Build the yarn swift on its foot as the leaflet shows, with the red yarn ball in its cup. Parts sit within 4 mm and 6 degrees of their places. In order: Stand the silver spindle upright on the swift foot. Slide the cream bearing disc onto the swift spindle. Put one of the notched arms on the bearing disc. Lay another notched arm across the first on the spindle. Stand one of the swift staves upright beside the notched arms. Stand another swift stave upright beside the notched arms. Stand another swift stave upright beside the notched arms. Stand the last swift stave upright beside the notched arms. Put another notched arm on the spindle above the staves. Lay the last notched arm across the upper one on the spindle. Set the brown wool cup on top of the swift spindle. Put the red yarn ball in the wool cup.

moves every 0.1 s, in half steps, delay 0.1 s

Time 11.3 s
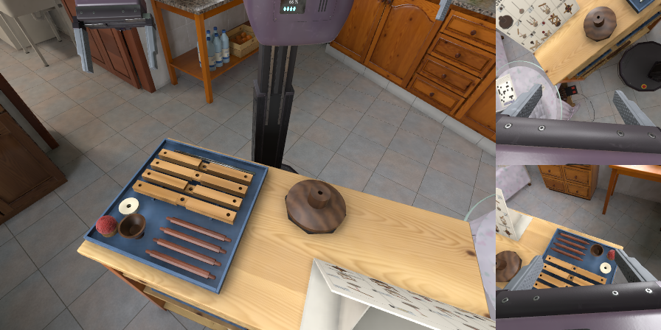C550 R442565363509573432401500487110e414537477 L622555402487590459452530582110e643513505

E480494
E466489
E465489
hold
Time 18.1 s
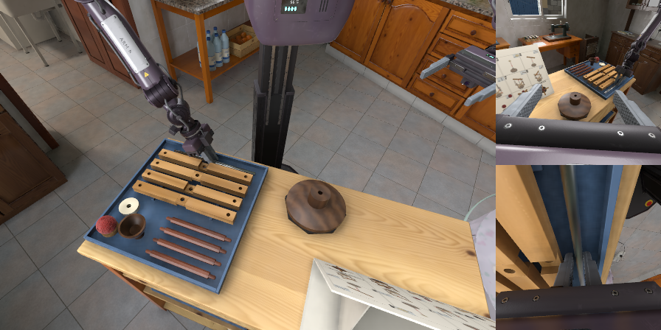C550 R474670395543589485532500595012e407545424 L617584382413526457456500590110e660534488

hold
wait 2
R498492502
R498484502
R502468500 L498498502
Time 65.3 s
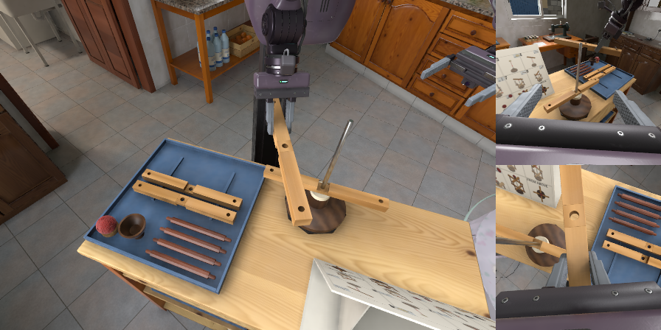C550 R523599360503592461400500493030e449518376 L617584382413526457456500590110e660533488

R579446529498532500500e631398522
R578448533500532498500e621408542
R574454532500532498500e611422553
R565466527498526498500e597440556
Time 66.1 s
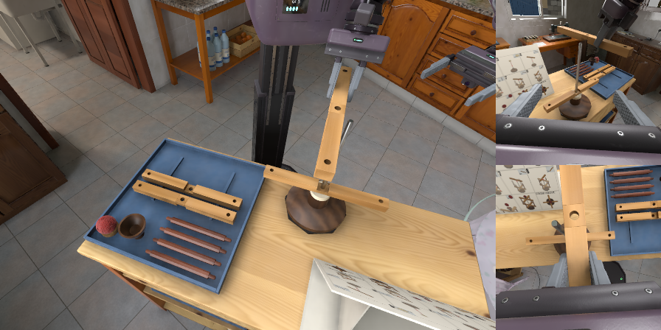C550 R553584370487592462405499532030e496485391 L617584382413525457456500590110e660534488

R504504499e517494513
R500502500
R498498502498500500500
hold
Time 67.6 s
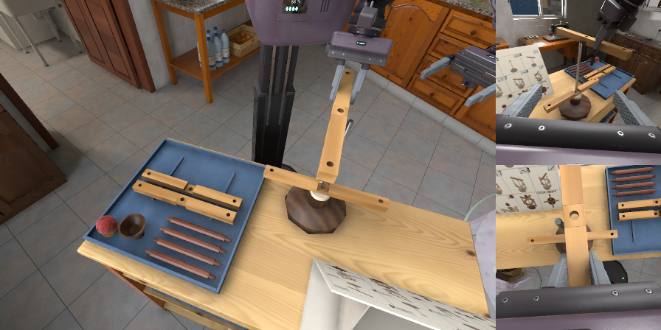C550 R555585369487592462405500533030e499484393 L617584382413526457456500590110e660533488

R508498498
R512498498498500500500
R516500497
R518502496
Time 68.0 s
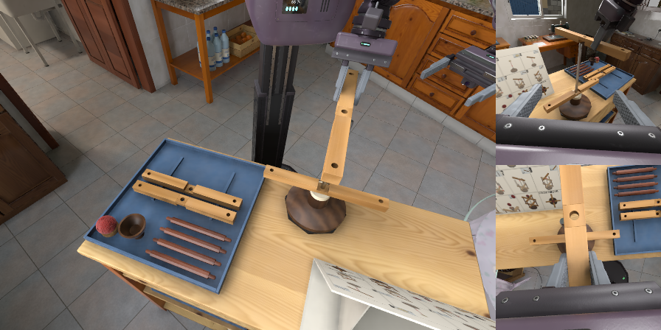C550 R557585369487592462405500533030e501485393 L617584382413526457456500590110e660533488

R514504497
R508504498
R502506500
R498508500
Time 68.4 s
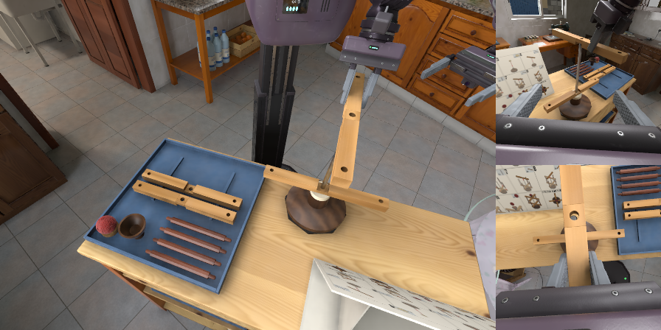C550 R561587367486592462405500533030e504486393 L617584382413526457456500590110e660533488

R498508502
R498506502
R496502503
R496500503
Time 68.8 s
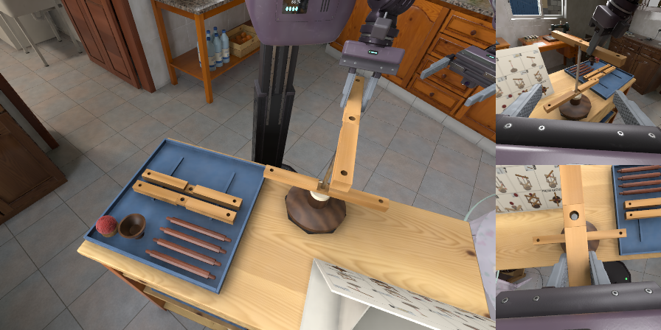C550 R561589367487591462405500533030e505487393 L617584382413526457456500590110e660533488

hold
hold
hold
R496506503
R496516503
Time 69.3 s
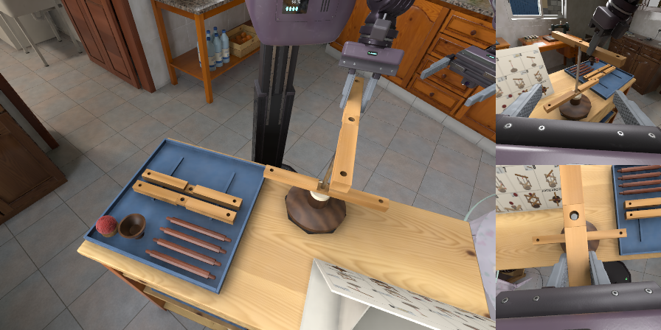C550 R561589367487592462405500533030e505487393 L617584382413526457456500590110e660533488

R498532502498500500500
R498548502
R496564503498500500500e532532489
R496574501496500501500
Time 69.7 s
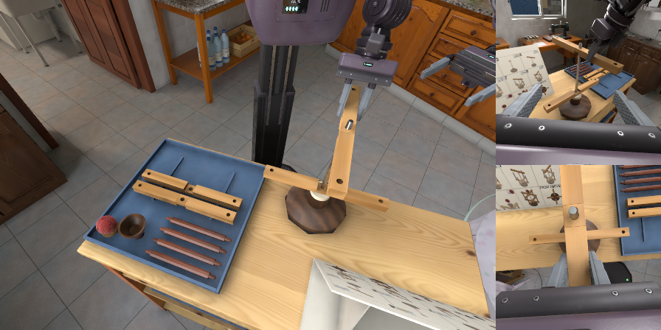C550 R561597367486591462406500533030e508491390 L617584382413526457456500590110e660533488

R498578502e531558471
R498578502e522576459
R496580501498500500500e521578463
R496580503496500501500e523580471
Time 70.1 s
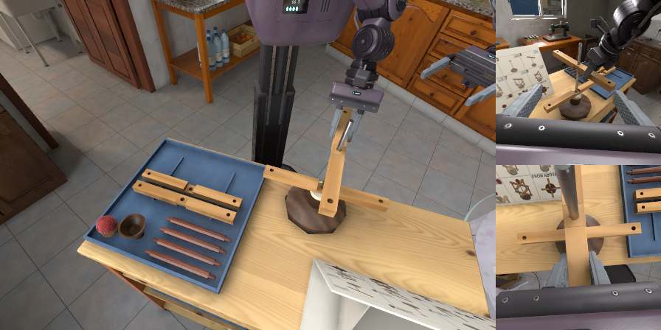C550 R561614367486591461406500533030e514504384 L617584382413526457456500590110e660534488

R496578503e517584474
R497574505e510582478
R496566503498500500500e507572484
R496554503e504564489
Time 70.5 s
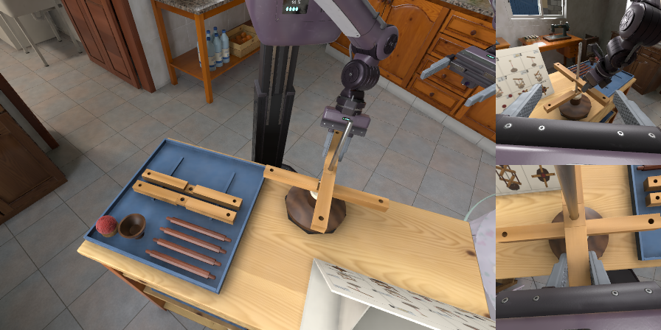C550 R561632367485590459406500533030e518522378 L617584382413526457456500590110e660534488

R496538503e503548493
R496524503498500498500
R498514502
R498508502e500518498
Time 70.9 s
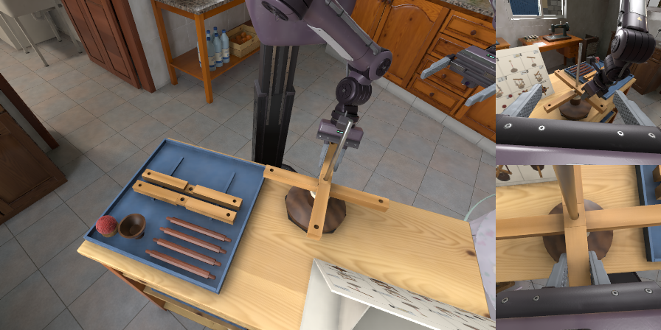C550 R561642367485590459406500533030e518532376 L617584382413526457456500590110e660533488

hold
hold
hold
hold
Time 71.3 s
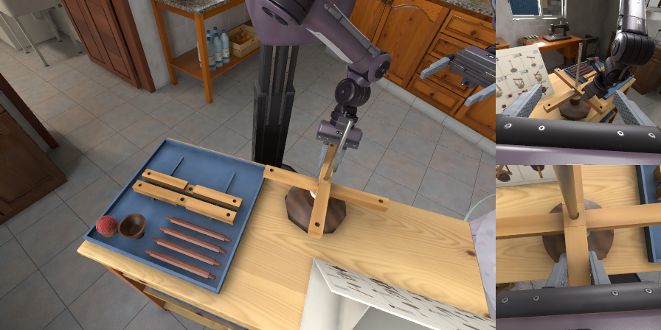C550 R561643367485589457406500533030e518534376 L617584382413526457456500590110e660534488

hold
R498502502504500499500
R498502502505500497500
R498504502507500496500
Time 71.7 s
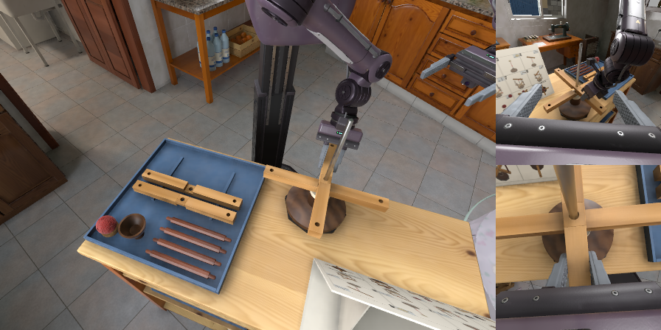C550 R561643367485590459406500533030e518534376 L617584382413526457456500590110e660534488

R498508502507500496500
R498510502
R498514502
R498498500500500500500
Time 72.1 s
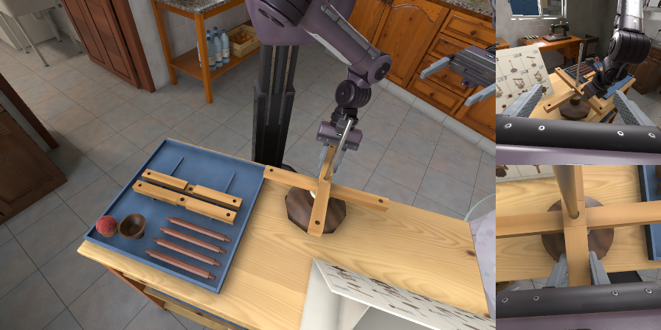C550 R561644368485591461406499533030e517534375 L617584382413526457456500590110e660534488

R498496502502500498500
hold
hold
hold
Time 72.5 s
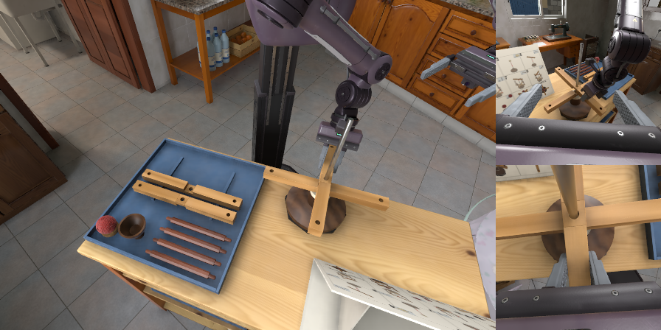C550 R561644367486591462406500533030e516534375 L617584382413526457456500590110e660534488

hold
hold
R496494503504498497500
R496490503507498496500
R496488503510498498500
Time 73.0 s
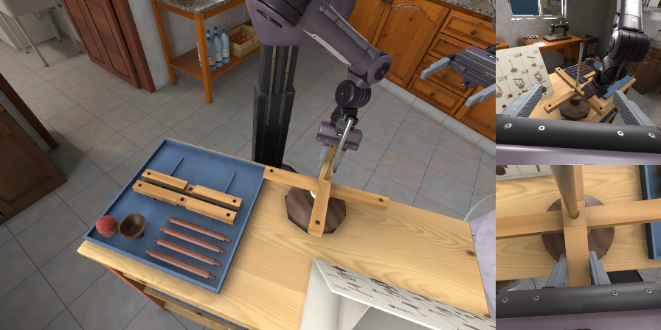C550 R561643368487592463405500533030e515534374 L617584382413526457456500590110e660534488

R496486503510498498500
R497486505507498496500
R499488504505498497500
hold
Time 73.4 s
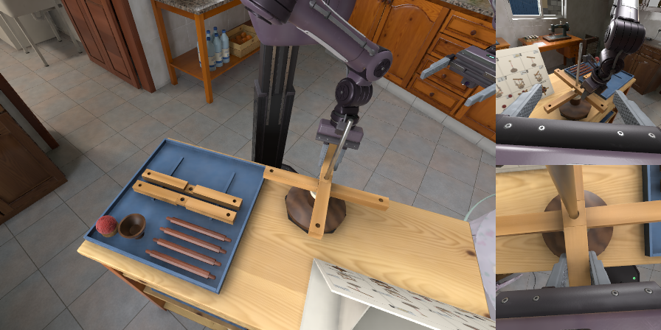C550 R561641368490595470405500531030e510532372 L617584382413526457456500590110e660534488

hold
R496498501
hold
hold
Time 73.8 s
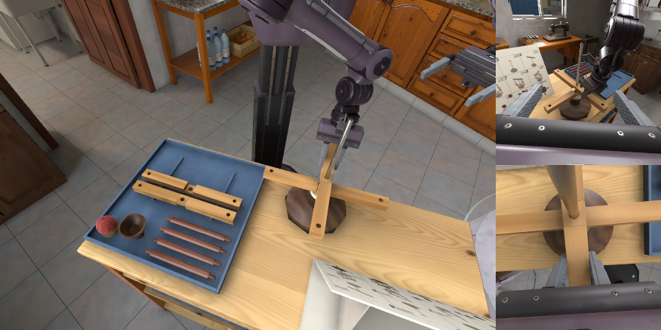C550 R561640368491595471405500531030e509531372 L617584382413526457456500590110e660534488

hold
R498500502
R498502502
R498504502498500500500
R496506503
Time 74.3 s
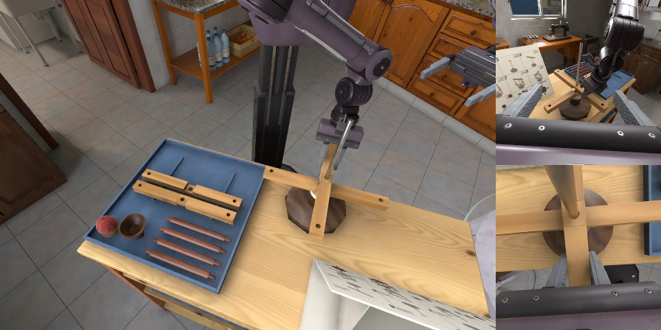C550 R561641368490595471405500531030e510532372 L617584382413526457456500590110e660534488

R496508503
R498508500
R498508500
R498508502
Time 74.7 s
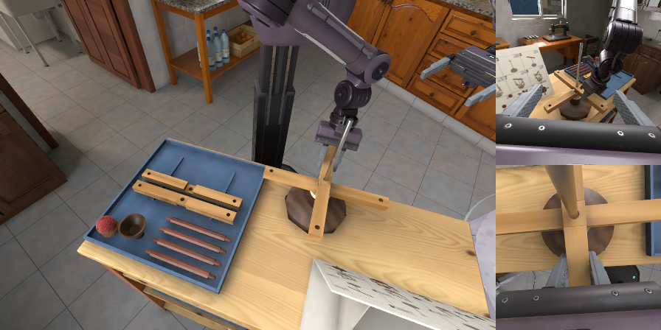C550 R561643368490595471405500531030e510533372 L617584382413526457456500590110e660534488

R498508502
R496508503
R496508503502500500500
R496508501e491518496
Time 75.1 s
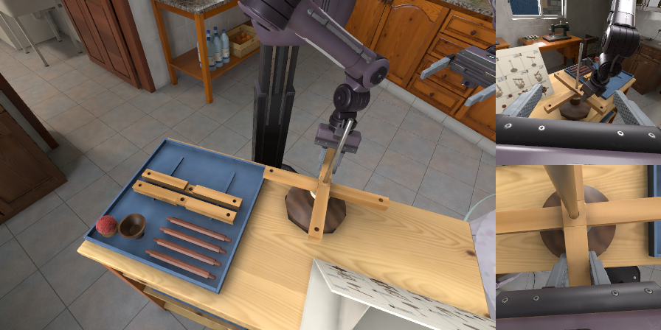C550 R561645368490595471405500531030e511535372 L617584382413526457456500590110e660534488

R496498503500500500500e500504500
Re502494502
hold
R498498502
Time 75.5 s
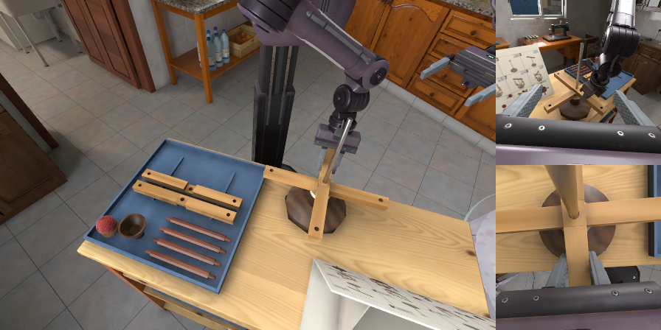C550 R561645368490595471405500531030e510535372 L617584382413526457456500590110e660533488

hold
hold
R498492502502500498500
R498488502
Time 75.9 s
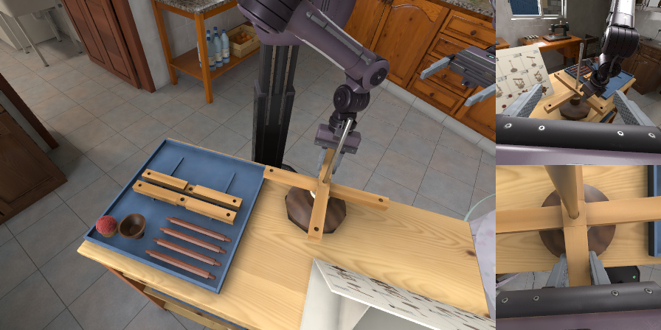C550 R561646368490595471405500531030e510535372 L617584382413526457456500590110e660533488

hold
R498496502
hold
hold
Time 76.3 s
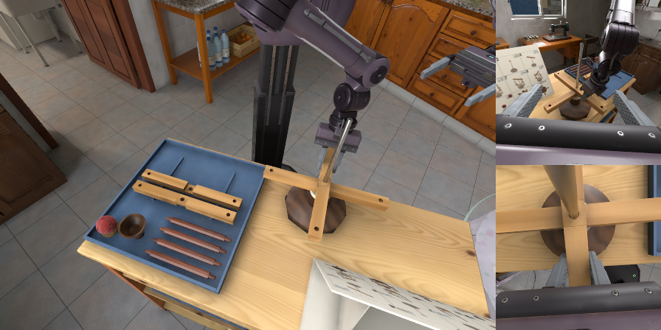C550 R561644368491596472405500531030e509535372 L617584382413526457456500590110e660533488

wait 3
R498500502
R498502502
R498506502
R498508500500500500500
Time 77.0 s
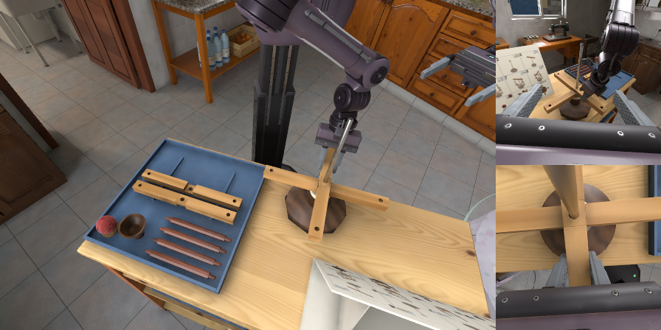C550 R561645368491596472405500531030e510535372 L617584382413526457456500590110e660533488

R498508500502500500500
R496506501504500497500e491520494
R496506501505500497500e482522491
R496506503e491516496
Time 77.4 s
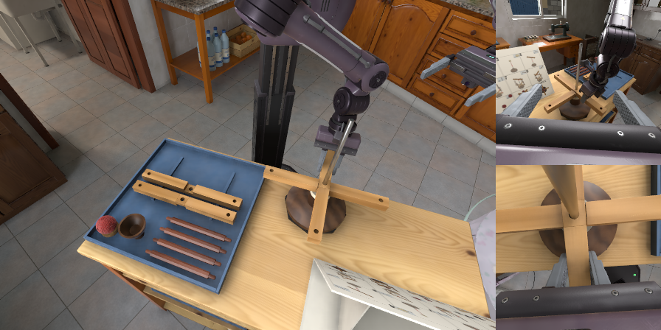C550 R561647368492596474405500531030e508537371 L617584382413526457456500590110e660533488

Re500508498
R496500503
hold
hold
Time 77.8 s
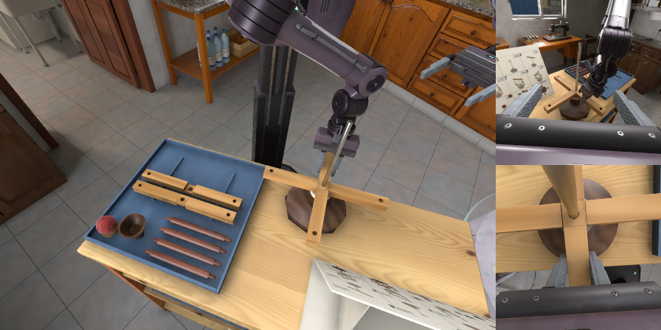C550 R561648368492597475405500531030e507540371 L617584382413526457456500590110e660533488

hold
R498500502502500500510
hold
hold
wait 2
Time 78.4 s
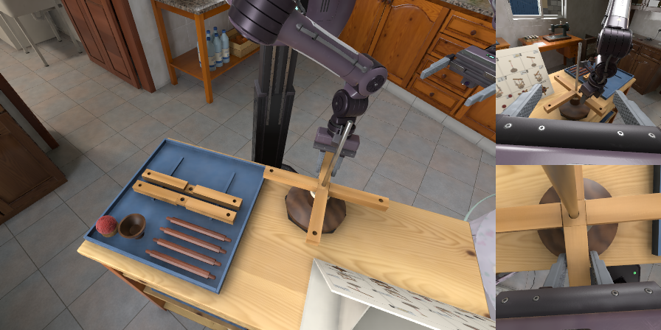C550 R561648368492597475405500531040e507540371 L617584382413526457456500590110e660534488

hold
hold
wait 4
R499492504
R499484506
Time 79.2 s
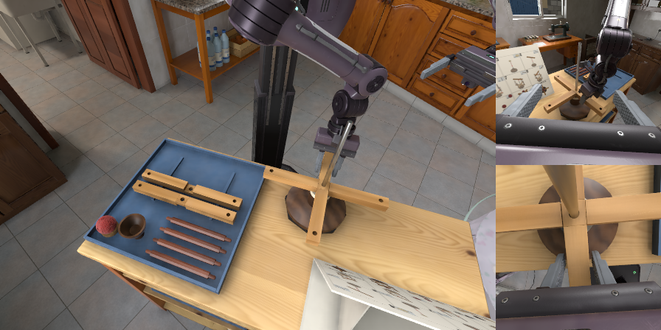C550 R561648368492597476405500531040e507540371 L617584382413526457456500590110e660533488

R500474510
R501464514500502498500
R493454528502508498500
R486450540503512495500e485472497
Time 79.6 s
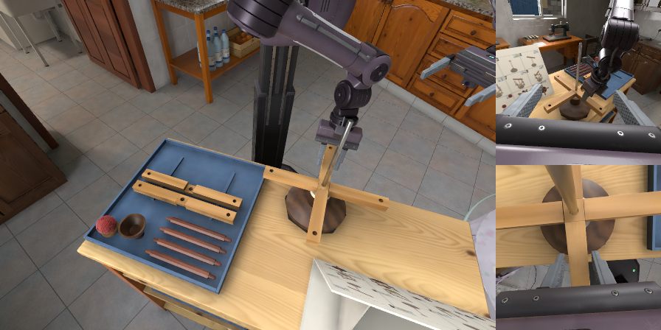C550 R561641371493597476405501532040e506537370 L617584382413526457456500590110e660533488

R467452550504518491500e473454495
R448460554507526486500e449464490
R423472544509534482500e409484482
R404486530510538482500e378512482
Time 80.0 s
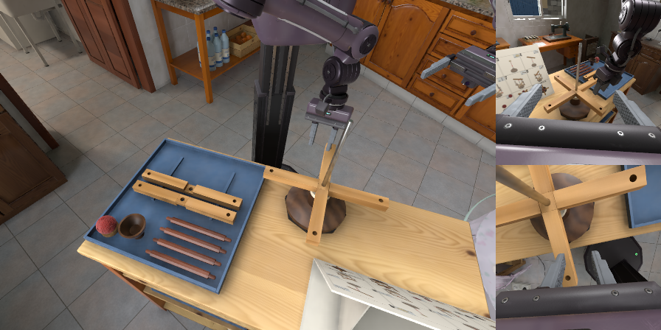C550 R553632381498598481412507548040e498529369 L617584382413525457456500590110e660533488

R391498508512538481500
R387506488512538479500
R388512474510540480500
R391516465510540482500
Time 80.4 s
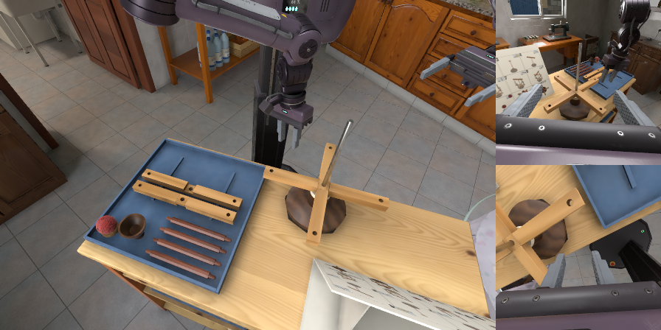C550 R529632381509599488432514572040e465531368 L616584382413526457456500590110e660533488

R393520457510538482500e344516585
R396522452510538480500e362516602
R399522447510540480500e387522605
R398524443510540480500e414520599
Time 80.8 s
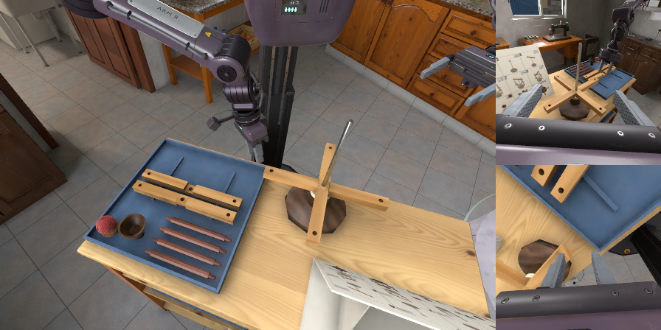C550 R506636371521598492460516590040e429536386 L617584382413526457456500590110e660534489

R398526441510538480500e436518587
R402524439510538480500e459518570
R403524436510540482500
R405526434509540482500
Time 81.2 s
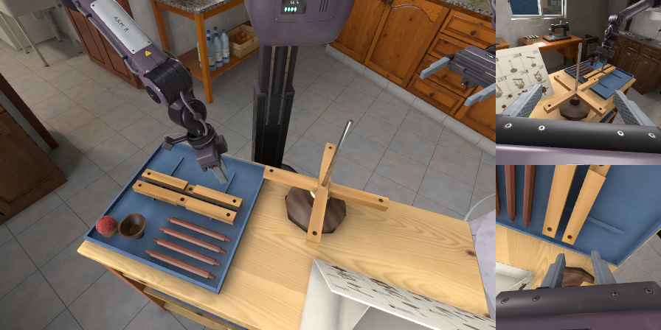C550 R484642357533594492491512599040e414540406 L616584382413526457456500590110e660534488

R407526435508538480500
R409524437508536480500
R422520447509532484500
R438516456508526488500
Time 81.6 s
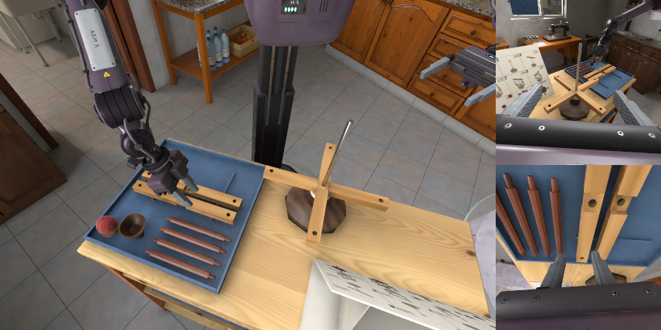C550 R462648341545588487523502597040e412543409 L616584382413526457456500590110e660534488

R459510470502518491500
R476506482501512496500
R489502494
hold
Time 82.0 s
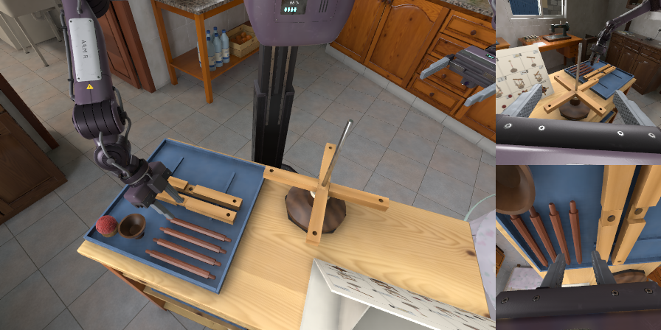C550 R456650336548587485532499595040e413544408 L616584382413526457456500590110e660534488

hold
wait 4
R502500502
hold
hold
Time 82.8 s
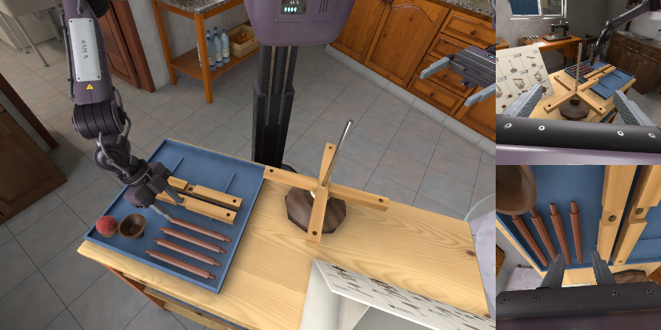C550 R456650336547587485532499595040e413544408 L616584382413526457456500590110e660534488

hold
R500502502500500498484
R502508502
R506514501
R510522500
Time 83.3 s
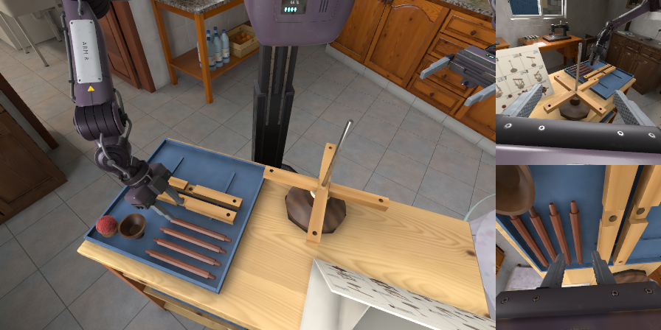C550 R456651335548586485532499595040e413544407 L616584382413526457456500590110e660534488

R514530497
R516536497e518508470
R514538497e519512472
R512538498
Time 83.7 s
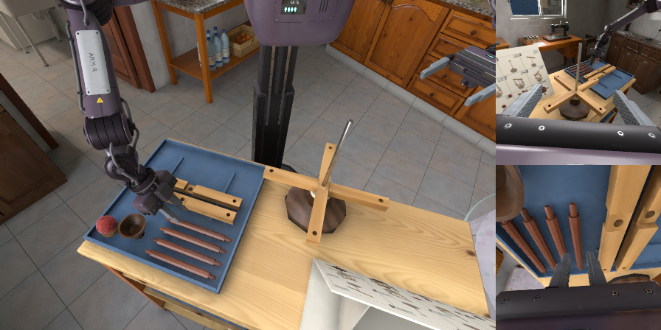C550 R459658335548586485532499595024e416547402 L616584382413526457456500590110e660534488

R508538500500502502500
R504534499
R502528502498500500500
R500520502
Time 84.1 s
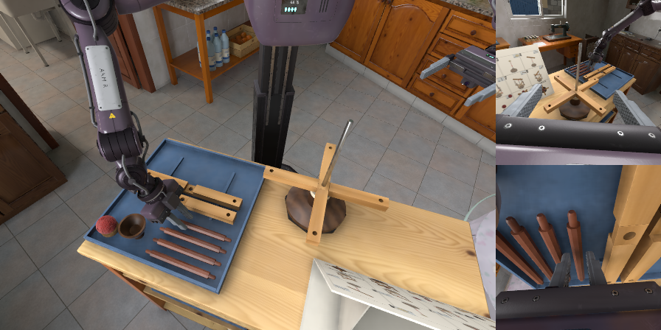C550 R461667334547587485533499594024e420551398 L616584382413526457456500590110e660534488

R498512502
R498506502
hold
hold
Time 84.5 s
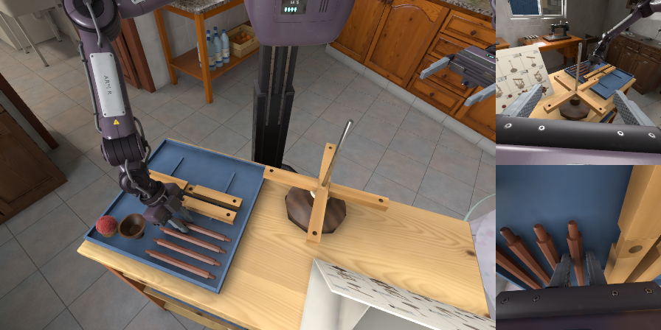C550 R461670334547587484533499595024e421553397 L616584382413526457456500590110e660534488

R500500502500500500476
hold
hold
hold
hold
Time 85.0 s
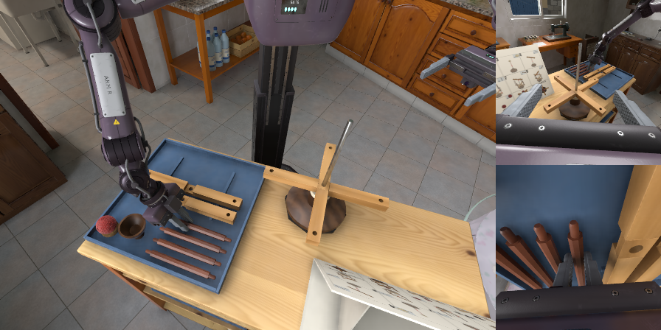C550 R461670334547587484533500594016e421553397 L616584382413526457456500590110e660534488

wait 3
R500492502
R500482502
R502468502
R506454501498496502500
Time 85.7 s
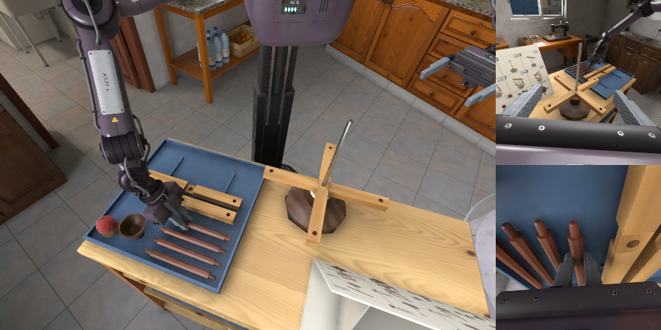C550 R461668334547587484533499594016e420552398 L616584382413526457456500590110e660534488

R520440500493490506500
R536428499488486511500
R553422497483480516500e490464512
R569420496477472519500e498464498
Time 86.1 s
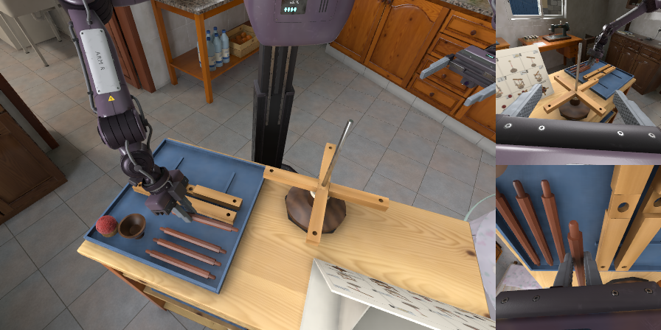C550 R469652333542589481522510597016e416544403 L616584382413526457456500590110e660534488

R579420496476468521500e504472491
R585418497474466524500
R589418496472464524500
R589420494470464524500
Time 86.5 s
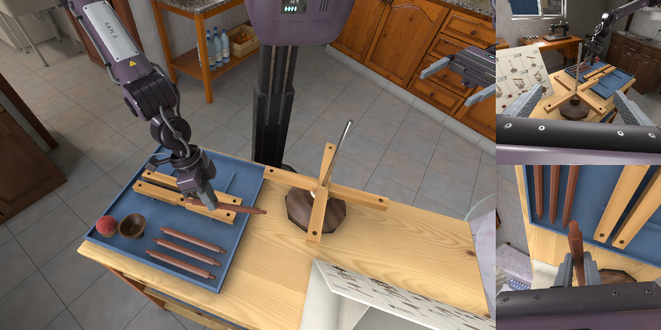C550 R485636332533591474497529596016e416539401 L616584382413526457456500590110e660533488

R589420496470464524500
R591420496472464524500e546460446
R591420496472466524500e557454441
R591422498472466524500e568452441
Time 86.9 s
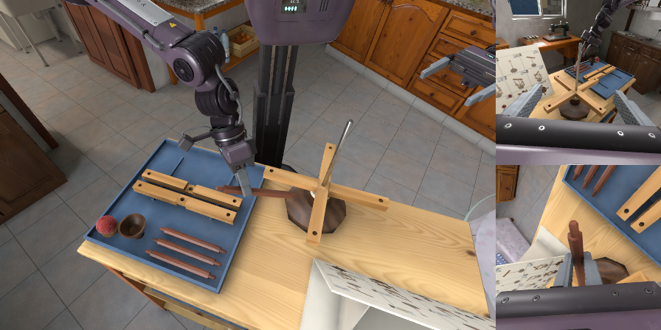C550 R505618331525589461464546582016e424532392 L616584382413526457456500590110e660533488

R594422499472464524500e580450443
R595422497470464524500e589450447
R598426498470466524500e595448454
R598428500472466524500e601448463
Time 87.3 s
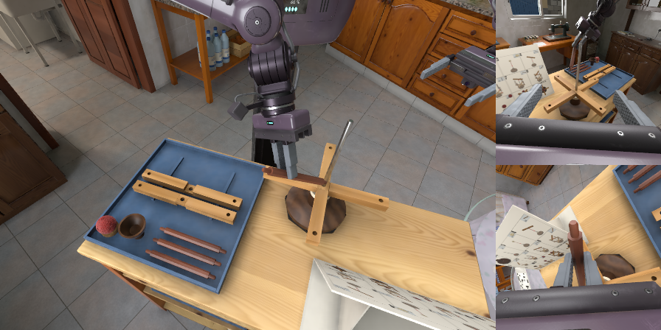C550 R527601330521583448435551556016e440521380 L617584382413526457456500590110e660534488

R600430502472464524500e601452473
R602434501470464524500e605454483
R605440503470466523500e609458492
R608448508472466524500e608466498
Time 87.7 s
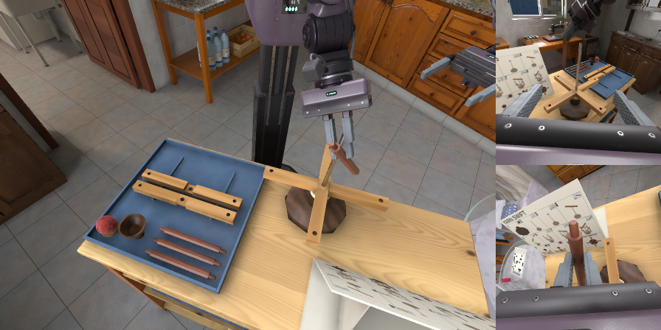C550 R550586330521574436415546525016e463510374 L617584382413526457456500590110e660533488

R609462512472464524500e607476504
R610478516470464523500e608484510
R602506522470464523500
R591530524472464524500
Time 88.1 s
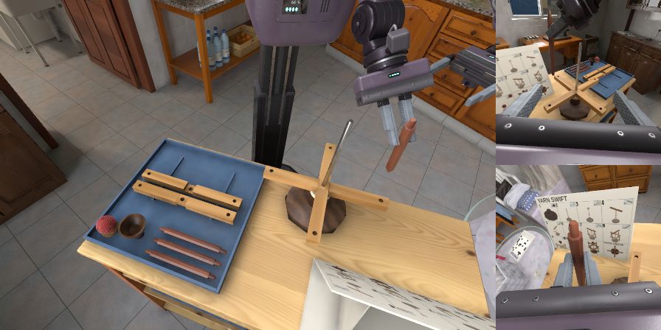C550 R575580333527563427405530491016e487503375 L617584382413526457456500590110e660534489

R571556526472466522500
R551574528473468520500
R530580525479474517500e550550496
R515576521484480513500e523564483
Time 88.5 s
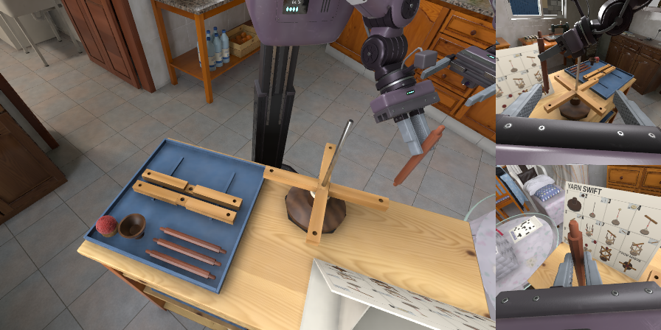C550 R591594338535553423407509463016e506508378 L617584382413526457456500590110e660534488

R503560514489486508500e506560480
R498544509495492505500e501550484
R497526505e496534489
R497512505e494524491
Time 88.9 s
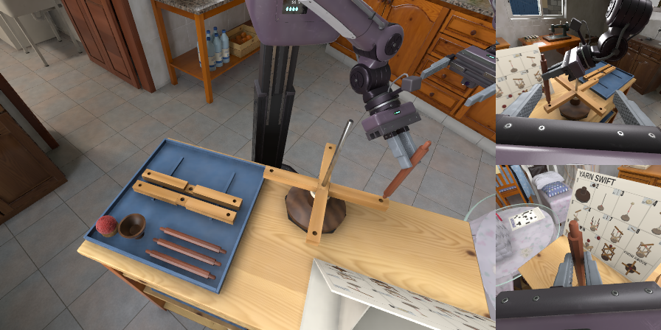C550 R592606341539551423411500455016e509521374 L617584382413526457456500590110e660534488

hold
hold
hold
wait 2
R496498501
